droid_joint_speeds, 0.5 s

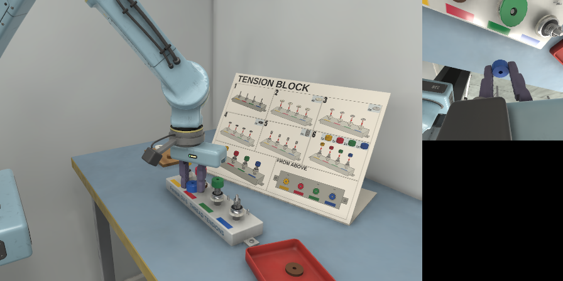R joints 38 33 11 110 -21 44 -64, 471 -240 106, 0 1 -100, 51 -86 -1, 25. Torso joints 518. Camera 161 -804 427, 51 79 -34, 84 -54 0

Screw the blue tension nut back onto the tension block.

[0.35, 0.25, 0.46, -0.46, -0.50, 0.40, -1.81, 1.00, 0.000]
